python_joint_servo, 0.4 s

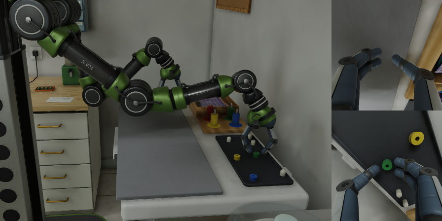R joints 5 45 61 -17 -70 -154, 771 -310 32, -1 0 -100, -87 50 0, 28, tips 0 -23 145, 12 22 147, -12 22 147. L joints -15 14 123 -10 -97 -169, 530 121 80, 0 0 -100, 100 1 0, 19, tips 0 18 145, 12 -17 146, -12 -17 146. Torso joints 548. Base. Camera 342 -1245 513, 12 93 -34, 99 -12 2
right.servo_j([0.084, 0.780, 1.070, -0.294, -1.216, -2.694])
right.gripper.move(0.028)
right.move_thumb(0.000, -0.023, 0.145)
right.move_index(0.012, 0.022, 0.147)
right.move_middle(-0.012, 0.022, 0.147)
left.servo_j([-0.260, 0.236, 2.142, -0.177, -1.692, -2.954])
left.gripper.move(0.019)
left.move_thumb(0.000, 0.018, 0.145)
left.move_index(0.012, -0.017, 0.146)
left.move_middle(-0.012, -0.017, 0.146)
torso.move(0.548)
base.move(0.000, 0.000, 0.000)

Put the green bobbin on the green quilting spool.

right.servo_j([0.083, 0.773, 1.051, -0.299, -1.190, -2.685])
right.move_thumb(0.000, -0.022, 0.145)
